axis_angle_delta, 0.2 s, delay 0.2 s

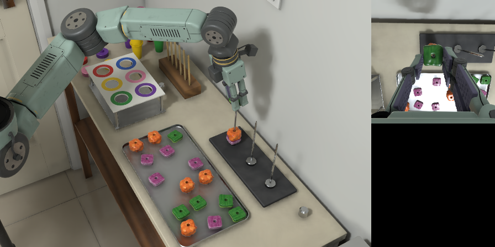R 829 31 192, 24 5 -97, 20 -98 0, 34. Base. Camera 421 -857 1049, 21 68 -70, 95 -30 -1

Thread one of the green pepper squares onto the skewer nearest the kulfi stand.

position: 0.0 0.1 -7.3; gripper: 3.2
base: 0.0 0.0 0.0
